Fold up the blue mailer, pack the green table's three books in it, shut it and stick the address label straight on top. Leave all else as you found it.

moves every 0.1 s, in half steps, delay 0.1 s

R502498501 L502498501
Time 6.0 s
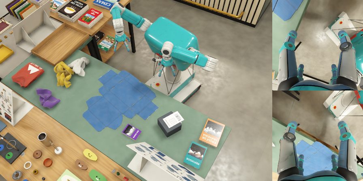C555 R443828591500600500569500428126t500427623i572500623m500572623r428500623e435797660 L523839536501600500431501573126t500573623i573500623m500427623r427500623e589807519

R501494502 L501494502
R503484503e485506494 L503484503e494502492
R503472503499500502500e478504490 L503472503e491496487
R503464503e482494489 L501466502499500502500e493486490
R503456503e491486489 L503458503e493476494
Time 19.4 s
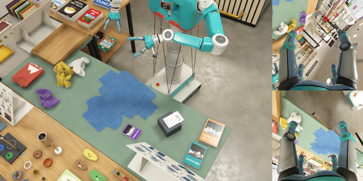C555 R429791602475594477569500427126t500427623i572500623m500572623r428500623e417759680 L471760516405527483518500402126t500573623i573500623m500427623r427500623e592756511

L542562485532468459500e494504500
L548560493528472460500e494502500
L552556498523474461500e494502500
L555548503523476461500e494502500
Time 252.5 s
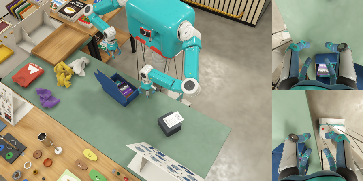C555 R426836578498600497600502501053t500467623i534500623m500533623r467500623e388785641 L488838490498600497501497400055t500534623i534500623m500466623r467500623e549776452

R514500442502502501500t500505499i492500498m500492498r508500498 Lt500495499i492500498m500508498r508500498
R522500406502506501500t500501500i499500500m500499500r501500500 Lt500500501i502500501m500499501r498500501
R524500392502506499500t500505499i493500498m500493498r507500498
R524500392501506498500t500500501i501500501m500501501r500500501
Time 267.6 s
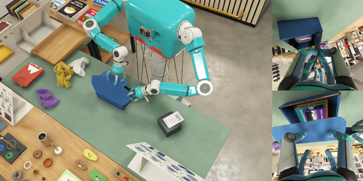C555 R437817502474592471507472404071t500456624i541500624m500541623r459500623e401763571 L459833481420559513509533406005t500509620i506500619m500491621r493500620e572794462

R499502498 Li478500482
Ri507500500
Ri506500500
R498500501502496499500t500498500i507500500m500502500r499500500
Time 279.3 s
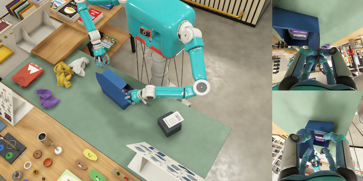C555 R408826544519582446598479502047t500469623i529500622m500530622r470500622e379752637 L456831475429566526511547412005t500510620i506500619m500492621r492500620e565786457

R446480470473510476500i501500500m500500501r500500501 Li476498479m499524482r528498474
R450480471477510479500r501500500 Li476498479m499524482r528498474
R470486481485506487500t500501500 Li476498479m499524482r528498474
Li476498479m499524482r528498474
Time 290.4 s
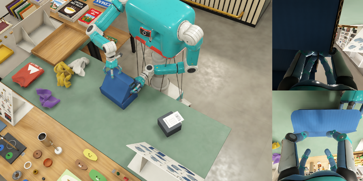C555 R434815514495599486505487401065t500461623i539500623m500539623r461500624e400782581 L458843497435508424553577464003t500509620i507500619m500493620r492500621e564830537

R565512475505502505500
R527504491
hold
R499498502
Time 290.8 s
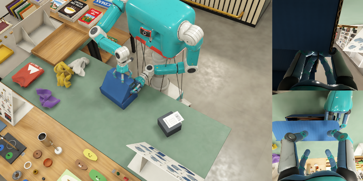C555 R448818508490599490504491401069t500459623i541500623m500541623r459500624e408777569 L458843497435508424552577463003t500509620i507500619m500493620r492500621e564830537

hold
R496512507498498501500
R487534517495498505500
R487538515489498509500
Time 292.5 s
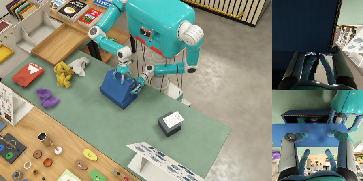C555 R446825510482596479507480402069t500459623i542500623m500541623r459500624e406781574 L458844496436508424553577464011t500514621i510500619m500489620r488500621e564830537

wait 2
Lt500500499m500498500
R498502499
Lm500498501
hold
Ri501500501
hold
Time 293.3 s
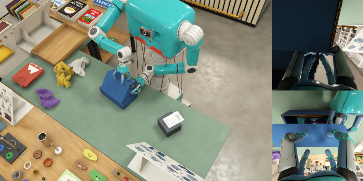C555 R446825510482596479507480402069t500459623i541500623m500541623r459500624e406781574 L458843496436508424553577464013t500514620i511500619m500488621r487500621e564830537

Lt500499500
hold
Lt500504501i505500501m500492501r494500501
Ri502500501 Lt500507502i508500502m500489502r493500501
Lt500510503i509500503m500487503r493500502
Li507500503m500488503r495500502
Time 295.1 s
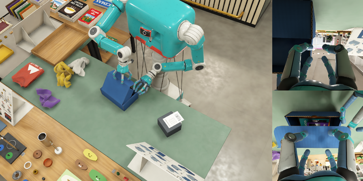C555 R446825510482596480507481402069t500459623i544500624m500541623r459500624e406781574 L471842494434528430564570469043t500526623i526500623m500470624r474500623e577828540

Ri499500500 L518496459519516470500m500500499r497500500
Ri498500500 L507502460517516469500t500503500i503500500m500500499r496500500
L496504462515518469500m500501500
Ri498500499 L492506462513518468500t500502500i503500500m500499500r497500500
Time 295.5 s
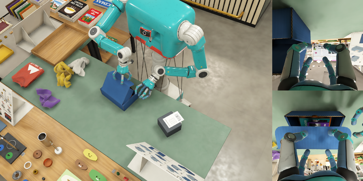C555 R445826510482596480507481402070t500458623i544500624m500541623r459500624e406781574 L474842486436552444575558468048t500530623i529500623m500469623r470500623e580828523

Ri497500499 L490506462513518468500t500502500
L487506463515518469500t500503500i503500500m500498500r498500500
Ri498500499 L485506465514520471500t500502500r498500500
L483508464514520471500t500503500i503500500m500497500r497500500
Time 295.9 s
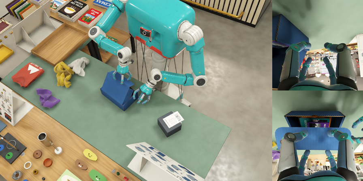C555 R445826510482596480507481402070t500458623i542500623m500542623r459500624e406781574 L472845478443571458582543462052t500533623i532500623m500468623r468500623e573826504

L482510466514520471500
L480510467516520471500t500503500i503500500m500497500r497500500
L477512471518520472500
L473512472518520472500t500502500i503500500m500497500r497500500
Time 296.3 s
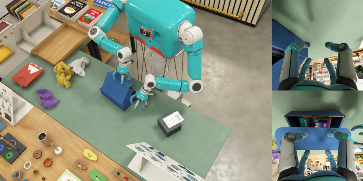C555 R445826510481596480507481402070t500458623i541500623m500542623r459500624e406781574 L468848471455586475583530453057t500536623i535500623m500465623r465500623e563820489

L470514473518520472500r498500500
L468516474518520474500t500502500i503500500m500497500r497500500
Ri500500501 L465518476520520474500t500502500
L463518477520520474500t500503500i503500500m500497500r497500500
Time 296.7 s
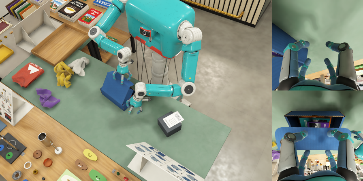C555 R445826510481596480507481402070t500458623i541500623m500542623r458500624e406781574 L461853465472596493580519443062t500537623i538500623m500462623r462500623e549814479

Ri501500500 L463518477520520474500
Ri501500500 L466516480519518478500
L480510488512510487500
hold
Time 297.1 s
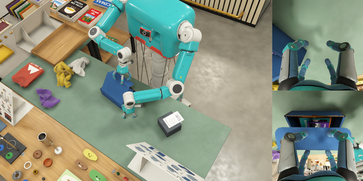C555 R445826510482596480507481402070t500458623i541500623m500542623r458500624e406781574 L454857461490599510574514435066t500540623i540500623m500460623r460500623e531805475

hold
hold
hold
L476516512498504501500
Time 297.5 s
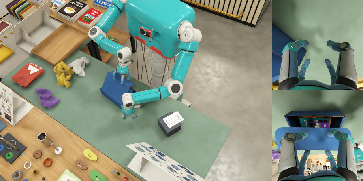C555 R445826510482596480507481402070t500458623i542500623m500542623r458500624e406781574 L454857461490599511574514435066t500540623i540500623m500460623r460500623e528804475

L456532525496508501500
L466526534
L486512534
Ri499500500 L500504521499500502500
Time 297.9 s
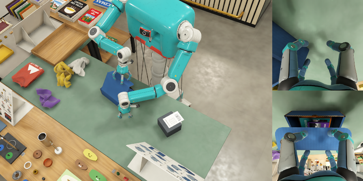C555 R445826510482596480507481402070t500458623i542500623m500542623r458500624e406781574 L447863466491599509572513432066t500540623i540500623m500460623r460500623e522803478

hold
hold
hold
R492510492489502511500
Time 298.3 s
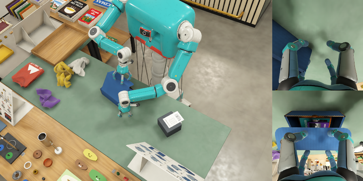C555 R445826510482596480507481402070t500458623i542500623m500542623r458500624e406781574 L447863467490599509572514432066t500540623i540500623m500460623r460500623e523805479

R483522485478506519500
R487532488481504517500
R493538494486502513500
R502544501491500510500
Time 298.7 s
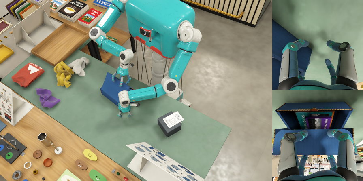C555 R442831507471590469507469405070t500458623i542500623m500542623r458500624e406783575 L447863467490599509572514432066t500540623i540500623m500460623r460500623e523805479

R505540505493500509500
R505526505i499500500r501500499
hold
Rr502500499
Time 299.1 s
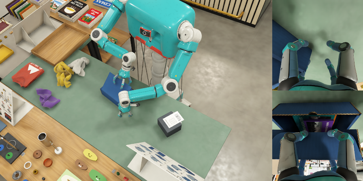C555 R443838508466587465509466406071t500458623i542500623m500543623r457500623e408787576 L447863467490599509572514432066t500540623i540500623m500460623r460500623e523805479

Ri498500500m500499500
R501502502r502500500
R501516504501500498500
R504530507503498497500t500499500i499500500r501500500
R509532513510498493500i499500500m500500499
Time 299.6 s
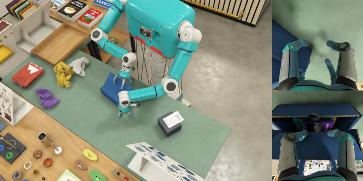C555 R443840508467588465509466406071t500458623i543500623m500543623r457500623e408788577 L447863467490599509572514432066t500540623i540500623m500460623r460500623e523805479

R515526519516500486500t500496500i502500500m500503500r498500501
R519522520517500482500t500495500i503500500r497500501
R521520520517500482500t500494500i504500500m500503500r496500501
R519520520514500487500t500494500i506500500m500505500r495500500
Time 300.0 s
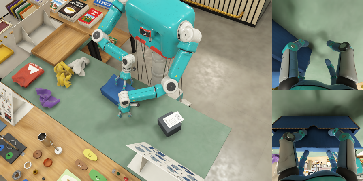C555 R446846512476593474507475404080t500454623i546500623m500547623r453500623e409791578 L447863467490599509572514432066t500540623i540500623m500460623r460500623e523805479

R515522519511500491500i506500500m500504500r495500500e504506501
R514524516t500497500m500505500r495500500
R509524511r496500500
R507526506i501500500
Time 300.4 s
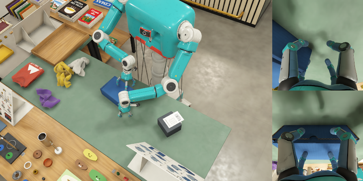C555 R449851515481596479505480402092t500449623i551500623m500554623r447500623e410792579 L447863467490599509572514432066t500540623i540500623m500460623r460500623e523805479

R503522503m500499500
R503514503m500497501r501500500
Rm500497501r502500500 L500498500
Rm500496501r503500500
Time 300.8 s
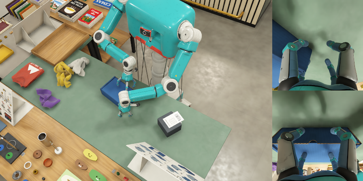C555 R449853515480595478505479402094t500448623i552500623m500555622r445500623e410794579 L447863467490599509572514432067t500540623i540500623m500460623r460500623e523805479

Rm500495501
R501510502r504500500
Rm500494502r505500501
R501504502t500501500i499500500m500494501r506500501 L503494497498502499500
R497472503507494498500t500503500i494500500m500491501r509500501 L523474475490512506500
R493440502506488500500t500509500i486500499m500483500r516500500 L546454455482522512500
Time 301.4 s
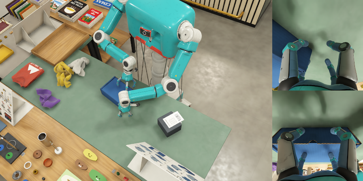C555 R449853515480595478505478403094t500448623i552500623m500555623r445500623e410794580 L447863467490599509571513431067t500540623i540500623m500460623r460500623e523805479

R487440501503482503500t500517498i474500496m500473497r526500497 L550446464476532512500
R482464503501476504500t500520497i473500494m500473495r527500495 L543444487473540509500
R478482504501472502500t500497500i504500500m500504500r497500500 L535444500473542507500
R477488502501472502500t500494501i511500502m500511502r490500502 L534448499474544505500m500501500
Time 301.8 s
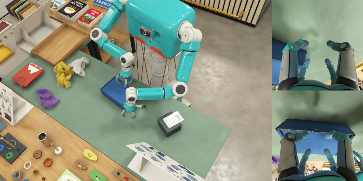C555 R447843515482596477518481404054t500464622i530500621m500531621r468500621e405788580 L456852460482598495553505415067t500540623i540500623m500460623r460500623e537804472

R479490500501472504500m500514503 L535454500472544505500
R481492503501472504500t500501500i504500501m500503501r497500501 L539460501470542502500t500499500i499500500r501500500
R479492502501470504500t500504500i499500500m500498500r502500500 L543464504468540502500t500495499i493500499m500506499r507500499
R477492502501472504500i496500500m500496500r504500500 L543472502468540502500t500498500i498500500m500502500r502500500
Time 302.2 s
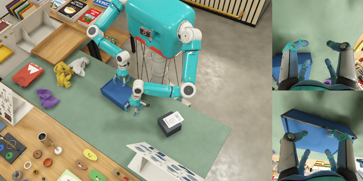C555 R442842516484595474539482410069t500458623i540500623m500541623r460500623e400784582 L464842460475595481522486403066t500540623i540500623m500460623r460500623e549801466

R479494502501472504500t500505500i495500500m500495500r505500500 L548480501467540499500t500496499i495500499m500505499r506500499
R480494505501472504500t500504500m500495500r505500500 L549484503467538499500t500500501i500500501m500500501r501500500
R478492504501472504500t500504500i496500500m500495500r505500500 L551488504465538499500t500496500i494500500m500506500r506500499
R479492502501472504500t500504500i496500500m500495500r505500500 L553494502463538498500t500501501i501500501m500499501r500500501e569480499
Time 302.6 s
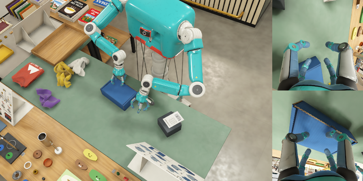C555 R437841516487595472559484420059t500463623i536500623m500536623r464500623e396780585 L474838460467588467494463407058t500536622i536500622m500464622r465500623e562796462

R479492502501472504500t500504500i496500500m500495500r505500500 L553496502465538499500t500496499i494500499m500506499r505500499e570478501
R477492502501472504500t500504500i496500500m500495500r505500500 L555496503465538499500t500499500i499500500m500501500r500500501e572474503
R479492502501472502500t500504500i496500500m500495500r505500500 L555496503463538498500i500500501m500501500r499500500
R479492502501472502500t500508500i492500500m500495500r505500500 L555496503463536498500i501500500r499500500
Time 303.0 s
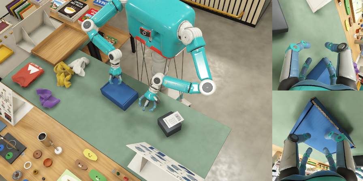C555 R432840516490595470575487435049t500468623i532500623m500531623r470500623e392776588 L485837460456578455469440426053t500534623i532500623m500468623r468500623e577791462

R479494502499472504500t500504500i496500500m500495500r505500500 L556496501463536498500t500497499i494500499m500505499r506500499
R477494502499472504500t500507500i493500500m500495500r505500500 L554496501465538499500t500498500i498500499m500502500r502500500
R479492502501472504500m500495500r505500500 L553496502465538499500t500497499i494500499m500505499r505500499
R479492502501472504500t500508500i492500500m500495500r505500500 L555496503463536498500t500499501i500500501m500500501r500500501
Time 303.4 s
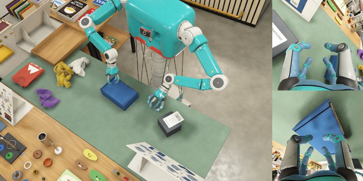C555 R427839516494595468587489453038t500474623i526500623m500525623r475500623e389772592 L497836460444565450451424457049t500532622i530500622m500470622r470500622e593781464

R478492504501472504500t500504500i496500500m500495500r505500500 L556496501463536498500t500498500i496500500m500503500r504500500
R476492504501472504500t500504500i493500500m500495500r505500500 L555496503463538498500t500494499i491500498m500509498r510500498
R477492502501472504500t500504500i496500500m500495500r505500500 L555496503463538498500t500499500i498500500m500502500r502500500
R479492500501470504500t500508500i492500500m500495500r505500500e492478508 L554496501465538499500t500495499i493500498m500507498r507500498
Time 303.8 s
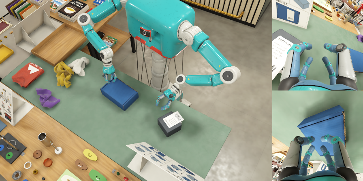C555 R422837517498595468596493472026t500481623i520500623m500520623r480500623e387768594 L508835461430552451443418494044t500529622i527500622m500472622r473500623e605770468

R479492502501472504500t500504500i495500500m500495500r505500500e492478508 L554498499465538499500t500500501i504500501m500497501r496500501
R477494502501472502500t500504500i495500500m500495500r506500500e494484507 L558498500463538498500t500499500i498500500m500502500r502500500
R479494502501472502500t500504500i495500500m500494500r506500500e493486509 L567500498463538498500t500500501i503500502m500498502r497500502
R479492502499474504500i495500500m500494500r506500500 L576504496465536499500t500498500i497500500m500503500r503500500
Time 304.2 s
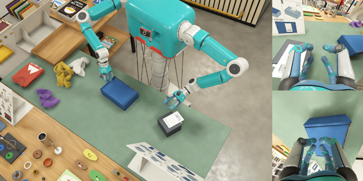C555 R417836517502595468600496494015t500487623i513500623m500515623r486500623e385764596 L520835461418541460445423532038t500527623i524500622m500475622r476500622e613760473

R487494501499484502500t500505500i495500500m500494500r506500500 L587512493471530500500t500499501i501500501m500499501r499500501
Rt500505500i495500500m500494499r506500499 L594518491479522500500t500497500i496500499m500504499r504500499
Rt500505500i495500500m500494499r506500499 L597524488490512499500t500500501i502500500m500498500r498500500
R501498502499500502500t500505500i494500500m500494499r506500499 L591526486
